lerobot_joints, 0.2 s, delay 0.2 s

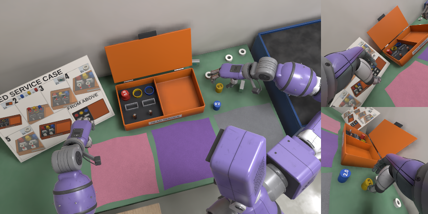R joints 113 91 -69 122 93 -49 2, 486 -298 70, 18 10 -98, 85 48 21, 48, tips 15 15 124, 24 78 126, 7 78 125, -10 40 66. L joints 142 61 -81 86 108 -69 -13, 590 258 203, 13 -12 -98, -75 64 -17, 37, tips 15 -20 124, 21 -73 126, 4 -73 125, -12 -73 121. Torso joints 305. Base. Camera 114 297 1300, 33 -25 -91, -64 -77 -3
{"right_j1.pos": 112.5, "right_j2.pos": 90.9, "right_j3.pos": -68.7, "right_j4.pos": 121.8, "right_j5.pos": 93.5, "right_j6.pos": -49.1, "right_j7.pos": 2.3, "right_grip.pos": 50, "right_thumb_x.pos": 14.9, "right_thumb_y.pos": 15.4, "right_thumb_z.pos": 124.5, "right_index_x.pos": 23.5, "right_index_y.pos": 78.2, "right_index_z.pos": 125.6, "right_middle_x.pos": 6.6, "right_middle_y.pos": 78.2, "right_middle_z.pos": 125.3, "right_ring_x.pos": -9.8, "right_ring_y.pos": 40.3, "right_ring_z.pos": 66.2, "left_j1.pos": 142.5, "left_j2.pos": 61.1, "left_j3.pos": -81.1, "left_j4.pos": 86.0, "left_j5.pos": 108.0, "left_j6.pos": -69.3, "left_j7.pos": -12.5, "left_grip.pos": 39, "left_thumb_x.pos": 15.5, "left_thumb_y.pos": -20.3, "left_thumb_z.pos": 124.5, "left_index_x.pos": 21.3, "left_index_y.pos": -72.7, "left_index_z.pos": 125.6, "left_middle_x.pos": 3.6, "left_middle_y.pos": -72.6, "left_middle_z.pos": 125.2, "left_ring_x.pos": -12.5, "left_ring_y.pos": -73.4, "left_ring_z.pos": 121.3, "t1.pos": 304.6, "forward.pos": 0.0, "left.pos": 0.0, "turn_left.pos": 0.0}

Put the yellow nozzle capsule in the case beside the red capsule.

{"right_j1.pos": 110.0, "right_j2.pos": 91.6, "right_j3.pos": -70.5, "right_j4.pos": 122.5, "right_j5.pos": 91.4, "right_j6.pos": -45.3, "right_j7.pos": 2.3, "right_grip.pos": 50, "right_thumb_x.pos": 15.0, "right_thumb_y.pos": 15.2, "right_thumb_z.pos": 124.5, "right_index_x.pos": 23.3, "right_index_y.pos": 78.6, "right_index_z.pos": 125.5, "right_middle_x.pos": 6.6, "right_middle_y.pos": 78.2, "right_middle_z.pos": 125.3, "right_ring_x.pos": -9.8, "right_ring_y.pos": 40.2, "right_ring_z.pos": 65.6, "left_j1.pos": 142.5, "left_j2.pos": 61.1, "left_j3.pos": -81.1, "left_j4.pos": 86.0, "left_j5.pos": 108.0, "left_j6.pos": -69.3, "left_j7.pos": -12.5, "left_grip.pos": 39, "left_thumb_x.pos": 15.2, "left_thumb_y.pos": -20.0, "left_thumb_z.pos": 124.4, "left_index_x.pos": 21.3, "left_index_y.pos": -72.6, "left_index_z.pos": 125.6, "left_middle_x.pos": 3.7, "left_middle_y.pos": -72.6, "left_middle_z.pos": 125.1, "left_ring_x.pos": -12.5, "left_ring_y.pos": -73.5, "left_ring_z.pos": 121.2, "t1.pos": 304.6, "forward.pos": -0.1, "left.pos": -0.1, "turn_left.pos": 0.0}
